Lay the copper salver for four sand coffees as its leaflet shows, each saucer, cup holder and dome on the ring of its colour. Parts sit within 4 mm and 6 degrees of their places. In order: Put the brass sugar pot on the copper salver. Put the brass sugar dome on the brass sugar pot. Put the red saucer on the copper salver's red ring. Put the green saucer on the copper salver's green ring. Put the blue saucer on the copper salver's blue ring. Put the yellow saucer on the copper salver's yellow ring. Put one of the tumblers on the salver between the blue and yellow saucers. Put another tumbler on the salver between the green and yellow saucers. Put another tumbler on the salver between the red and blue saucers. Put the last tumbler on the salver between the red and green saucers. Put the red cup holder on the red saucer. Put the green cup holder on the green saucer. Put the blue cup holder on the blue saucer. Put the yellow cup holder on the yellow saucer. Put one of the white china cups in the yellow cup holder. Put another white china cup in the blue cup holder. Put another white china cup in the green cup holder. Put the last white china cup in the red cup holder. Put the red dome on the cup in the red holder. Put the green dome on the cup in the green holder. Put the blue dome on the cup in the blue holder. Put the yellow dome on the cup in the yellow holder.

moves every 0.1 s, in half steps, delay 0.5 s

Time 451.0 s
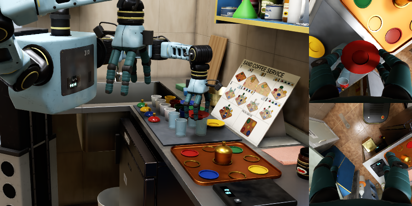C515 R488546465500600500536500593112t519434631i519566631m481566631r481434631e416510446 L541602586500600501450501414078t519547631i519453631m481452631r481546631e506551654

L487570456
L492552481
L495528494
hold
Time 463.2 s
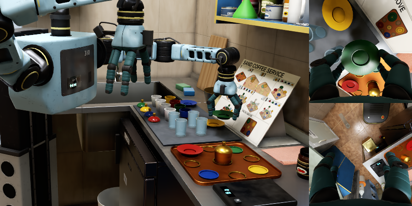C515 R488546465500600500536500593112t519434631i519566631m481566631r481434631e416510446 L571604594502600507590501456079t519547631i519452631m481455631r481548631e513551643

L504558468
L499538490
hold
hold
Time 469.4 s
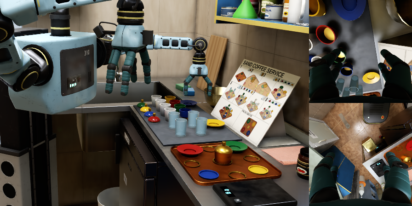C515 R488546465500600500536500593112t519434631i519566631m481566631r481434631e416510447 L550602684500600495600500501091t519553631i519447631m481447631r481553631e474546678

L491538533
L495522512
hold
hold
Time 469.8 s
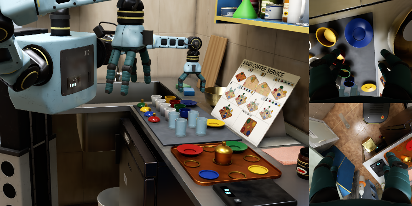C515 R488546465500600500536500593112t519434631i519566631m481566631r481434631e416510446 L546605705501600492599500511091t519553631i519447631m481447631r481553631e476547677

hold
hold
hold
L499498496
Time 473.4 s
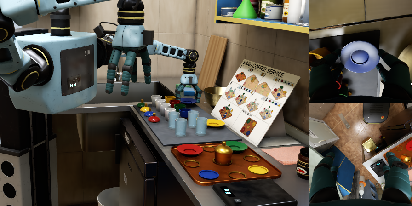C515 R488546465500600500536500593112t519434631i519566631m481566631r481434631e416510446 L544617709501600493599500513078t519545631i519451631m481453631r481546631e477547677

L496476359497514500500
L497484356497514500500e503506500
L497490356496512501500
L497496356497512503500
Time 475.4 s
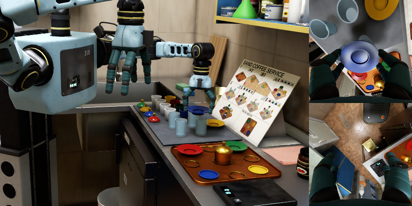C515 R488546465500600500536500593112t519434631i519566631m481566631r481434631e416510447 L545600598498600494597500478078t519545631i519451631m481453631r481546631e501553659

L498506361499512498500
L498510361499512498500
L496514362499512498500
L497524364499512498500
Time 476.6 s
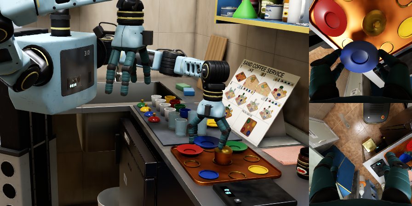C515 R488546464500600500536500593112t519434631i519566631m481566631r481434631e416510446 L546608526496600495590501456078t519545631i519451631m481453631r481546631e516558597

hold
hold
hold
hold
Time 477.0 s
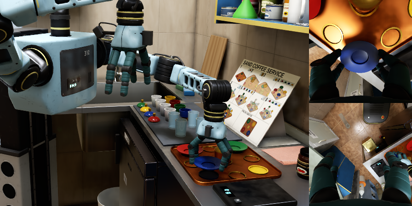C515 R488546464500600500536500593112t519434631i519566631m481566631r481434631e416510446 L546619518496600495589501454078t519545631i519451631m481453631r481546631e513562590

L498498507
L499498508
L499500508
hold
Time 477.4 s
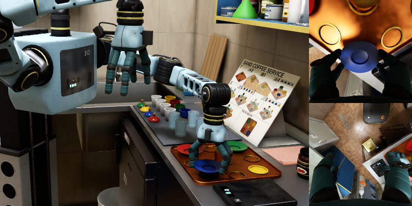C515 R488546464500600500536500593112t519434631i519566631m481566631r481434631e416510446 L546620518497600494589500454078t519545631i519451631m481453631r481546631e513562590

hold
hold
L498506501
L500514500
L500518500
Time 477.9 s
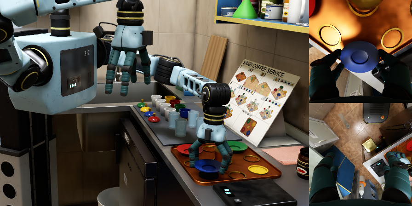C515 R488546465500600500536500593112t519434631i519566631m481566631r481434631e416510446 L546620518497600494589500454078t519545631i519451631m481453631r481546631e514562591

L498514501
L497508503
hold
hold
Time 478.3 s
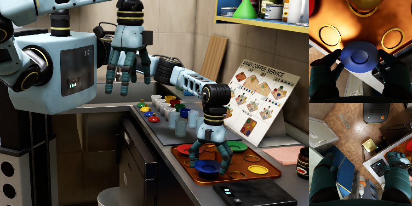C515 R488546465500600500536500593112t519434631i519566631m481566631r481434631e416510446 L546621518497600494589500454078t519545631i519451631m481453631r481546631e513562590

hold
L500500503t500494500i501512500m501511500r501489500
Lt500498500i500504500m500504500r500496500
Lt500501500i500499500m500499500r500501500
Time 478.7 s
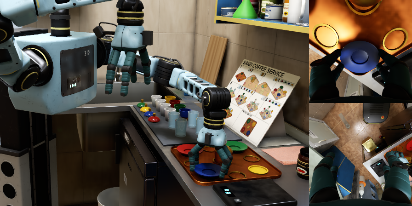C515 R488546465500600500536500593112t519434631i519566631m481566631r481434631e416510446 L546623518497600494589500454078t519545631i519451631m481453631r481546631e513563590

Lt500503500i500497500m500497500r500503500
Lt500505500i500495500m500495500r500505500
L497498503t500508500i500494500m500494500r500506500
Lt500505500i500497500m500497500r500504500
Li500501500m500496500
L497496503
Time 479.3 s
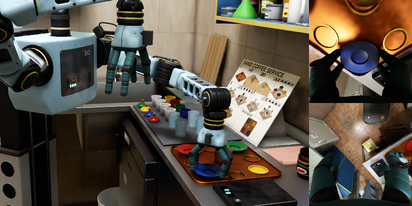C515 R488546465500600500536500593112t519434631i519566631m481566631r481434631e416510446 L546624518497600494589500454081t519547631i519449631m481451631r481548631e513563590

L497482505m500495499
L498464510500498500500
L499438527500494500500m500498499
L502420548500488500500m500501500
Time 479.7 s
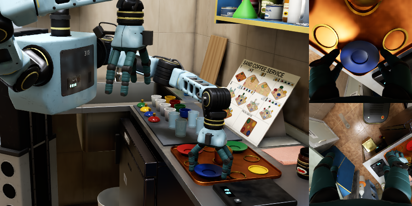C515 R488546465500600500536500593112t519434631i519566631m481566631r481434631e416510446 L546623518497600494589500454092t519553631i519445631m481449632r481553631e513563590

L506416579498478501500
L508424603498470501500
L509440623501466502500
L509456631501464502500
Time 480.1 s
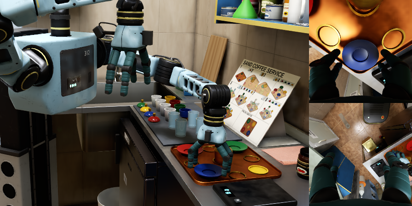C515 R488546464500600500536500593112t519434631i519566631m481566631r481434631e416510446 L546619519497600494589500455091t519553631i519447631m481445631r481553631e514561592

L508470637501462502500
L509478638501460502500
L509486641503460503500
L509490641503460503500
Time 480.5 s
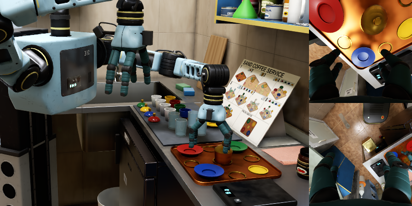C515 R488546465500600500536500593112t519434631i519566631m481566631r481434631e416510446 L547606534499600493595499469091t519553631i519447631m481446631r481553631e518558609

L509494641501460502500
L508494640501460502500
L511494640501460502500
L509494638501460502500
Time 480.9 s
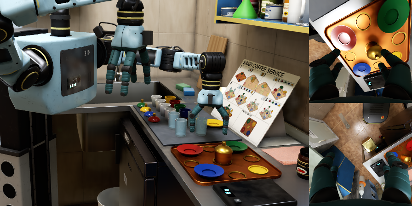C515 R488546465500600500536500593112t519434631i519566631m481566631r481434631e416510446 L549601557501600492600499492091t519553631i519447631m481446631r481553631e516557630

L509494638501460502500
L509494638501460502500
L509494638501460502500
L508496640501460502500
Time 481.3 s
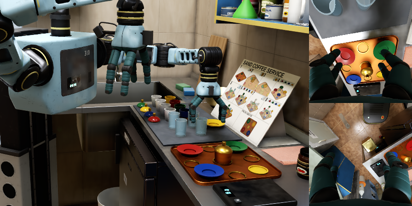C515 R488546465500600500536500593112t519434631i519566631m481566631r481434631e416510446 L551600581502600493599499515091t519553631i519447631m481446631r481553631e509556649

L509494638500460500500
L508494637500460500500
L508494637503460500500
L508494637503460500500
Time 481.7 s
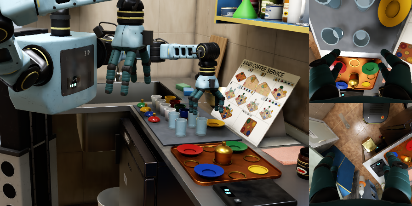C515 R488546465500600500536500593112t519434631i519566631m481566631r481434631e416510446 L552599605503600493592500538091t519553631i519447631m481446631r481553631e498553663

L508494637503460500500
L507494635500462500500
L507496630500462500500
L507500620502464499500
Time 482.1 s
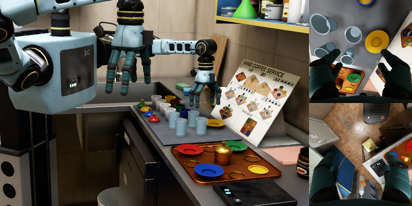C515 R488546465500600500536500593112t519434631i519566631m481566631r481434631e416510446 L554599628504600494581500559091t519553631i519447631m481446631r481553631e487549672

L506510594502472499500
L503518566503482500500
L500516534503490500500
hold
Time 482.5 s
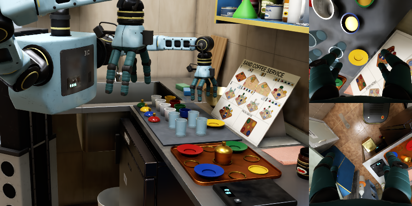C515 R488546465500600500536500593112t519434631i519566631m481566631r481434631e416510447 L556598652505600494565501576091t519553631i519447631m481446631r481553631e479546676

hold
hold
hold
hold
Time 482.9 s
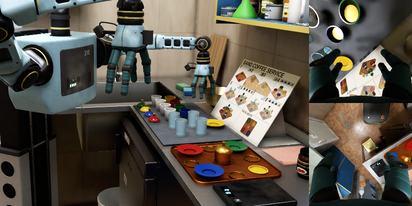C515 R488546465500600500536500593112t519434631i519566631m481566631r481434631e416510447 L557600665505600496554501584091t519553631i519447631m481446631r481553631e478546677

L497498497
L498498494
hold
L496498495
hold
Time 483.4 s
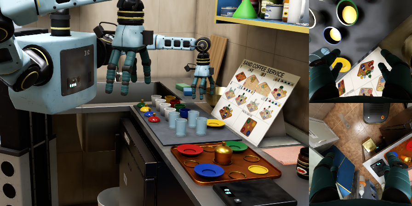C515 R488546465500600500536500593112t519434631i519566631m481566631r481434631e416510447 L557601666506600496554500584091t519553631i519447631m481446631r481553631e477546677

hold
hold
B501498500
B507491500
B516478500
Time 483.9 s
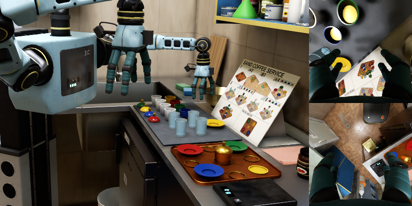C515 R488546465500600500536500593112t519434631i519566631m481566631r481434631e416510447 L557601665506600496554500584091t519553631i519447631m481446631r481553631e477546677

B525466500
B530459500
B532457499
B530459499
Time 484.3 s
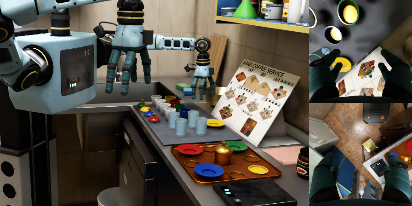C515 R488545465500600500536500593112t519434631i519566631m481566631r481434631e416510445 L557601664506600496554500584091t519553631i519447631m481446631r481553631e478546675

B523468500
B514480500
hold
hold
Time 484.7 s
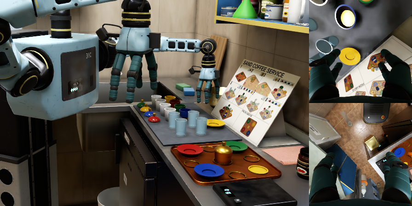C515 R494546443500600500536500593112t519434631i519566631m481566631r481434631e421510425 L563600643506600497554500584091t519553631i519447631m481446631r481553631e483546656

hold
hold
hold
hold
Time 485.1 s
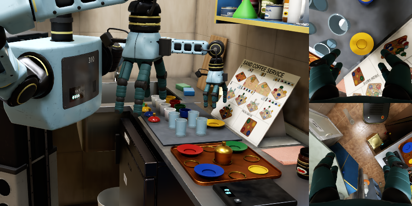C515 R496546431500600500536500593112t519434631i519566631m481566631r481434631e424510414 L566600631506600497554500584091t519553631i519447631m481446631r481553631e486546644

hold
hold
hold
hold
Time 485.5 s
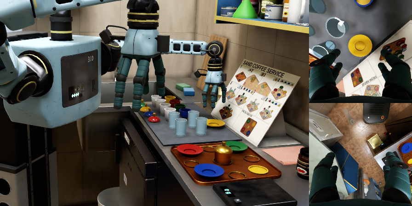C515 R496546433500600500536500593112t519434631i519566631m481566631r481434631e424510415 L565601633505600496554500584091t519553631i519447631m481446631r481553631e486546645

hold
hold
L497508500
L497518500
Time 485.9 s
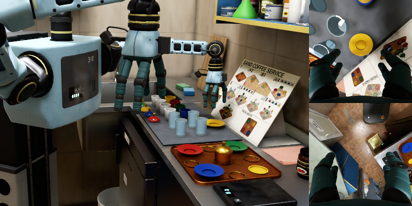C515 R496546433500600500536500593112t519434631i519566631m481566631r481434631e424510415 L565601633506600496554500584091t519553631i519447631m481446631r481553631e486546645

L497526500
L497528500
L497520500
hold
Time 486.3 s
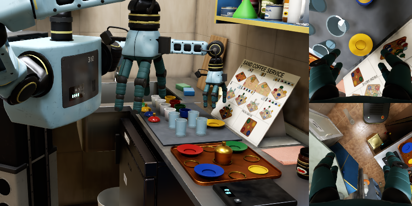C515 R496546433500600500536500593112t519434631i519566631m481566631r481434631e424510415 L566601633506600496554500584091t519553631i519447631m481446631r481553631e486546645

hold
hold
L499530498t500501500i500499500m500499500r500502500
L499562498
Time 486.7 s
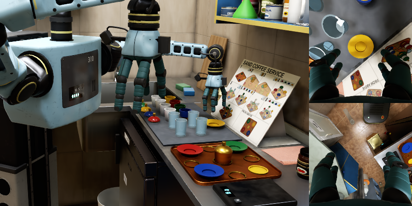C515 R496546433500600500536500593112t519434631i519566631m481566631r481434631e424510415 L565606633505600496554500584091t519553631i519447631m481446631r481553631e486546645

L499584498
L499582498i500499500
L497558500
L497532500
hold
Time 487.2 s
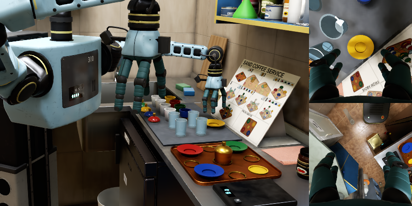C515 R496546433500600500536500593112t519434631i519566631m481566631r481434631e424510415 L566609633506600496554500584091t519554631i519446631m481446631r481554631e487547644

hold
hold
hold
Lt500495500i500505500m500505500r500495500
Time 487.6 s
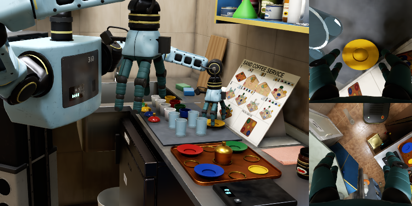C515 R496546433500600500536500593112t519434631i519566631m481566631r481434631e424510415 L566622633505600496554500584093t519554631i519445631m481446631r481555631e489549644

L499496498
L499482498t500495500i500505500m500505500r500495500
L497462497t500495500i500506500m500505500r500495500
L498432488t500495500i500506500m500505500r500495500
L502410472t500495500i500506500m500505500r500495500
L509408440500498500500t500495500i500506500m500505500r500495500
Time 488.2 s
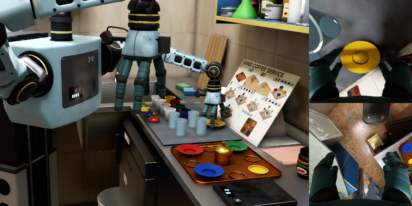C515 R496546433500600500536500593112t519434631i519566631m481566631r481434631e424510415 L566623633506600496554500584088t519552631i519447631m481448631r481553631e489549644

L515420409t500495500i500506500m500505500r500495500
L521444383500496500500t500495500i500505500m500505500r500495500
L524462370t500495500i500505500m500505500r500495500
L525478362t500495500i500505500m500505500r500495500
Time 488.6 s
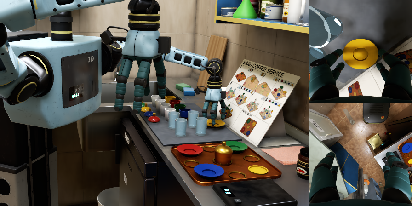C515 R496546433500600500536500593112t519434631i519566631m481566631r481434631e424510415 L566615632506600496554500584076t519546631i519454631m481453631r481547631e488547644

L523488360500498500500t500495500i500505500m500505500r500495500
L523494360499496498500t500495500i500505500m500505500r500495500e572520442
L525498362t500495500i500505500m500505500r500495500e570522434
L525498362499496498500t500495500i500505500m500505500r500495500e570518425
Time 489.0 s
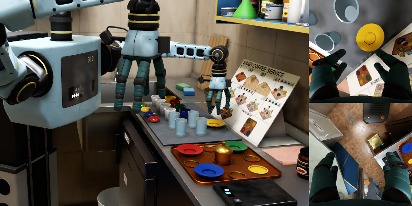C515 R496546433500600500536500593112t519434631i519566631m481566631r481434631e424510415 L569603617506600497552500585064t519540631i519460631m481459631r481542631e494549641

L522500361t500495500i500505500m500505500r500495500
L523502363500496500500t500495500i500505500m500505500r500495500
L523504363t500495500i500505500m500505500r500495500
L523510363499496498500t500495500i500505500m500505500r500495500
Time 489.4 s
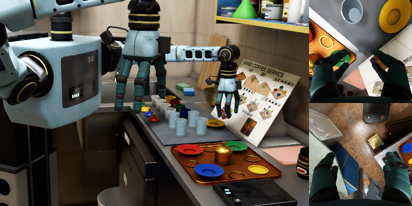C515 R496546433500600500536500593112t519434631i519566631m481566631r481434631e424510415 L574601593506600497551499586052t519534631i519465631m481464631r481536631e506554631

L523516363t500495500i500505500m500505500r500495500
L523528366499496498500t500495500i500505500m500505500r500495500
L522538371t500495500i500505500m500505500r500495500
L521556385t500495500i500505500m500505500r500495500
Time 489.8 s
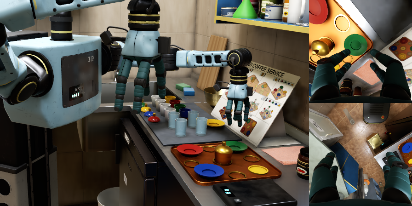C515 R496546433500600500536500593112t519434631i519566631m481566631r481434631e424510414 L579601569506600497549500587040t519528631i519471631m481470631r481531631e518557616

L517570405t500495500i500505500m500505500r500495500
L510572437499498496500t500495500i500505500m500505500r500495500
L503562466t500495500i500505500m500505500r500495500
L501540489t500495500i500505500m500505500r500495500
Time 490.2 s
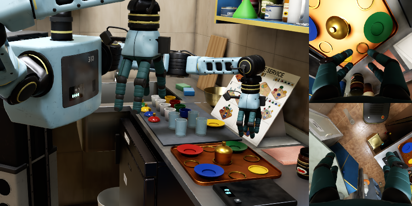C515 R496546433500600500536500593112t519434631i519566631m481566631r481434631e424510414 L583605546505600497547500588028t519521631i519477631m481475631r481525631e525559597

L500520500499500498500t500495500i500505500m500505500r500495500
Lt500495500i500505500m500505500r500495500
Lt500495500i500505500m500505500r500495500
Lt500495500i500505500m500505500r500495500
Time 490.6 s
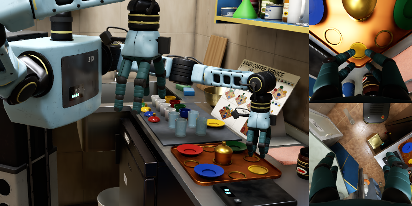C515 R496546432500600500536500593112t519434631i519566631m481566631r481434631e424510414 L586616530505600498546500589017t519515631i519482631m481481631r481519631e526562583

Lt500496500i500505500m500505500r500495500
Li500505500m500505500r500495500
Li500505500m500505500r500495500
L498498504i500502499m500501499r500499499
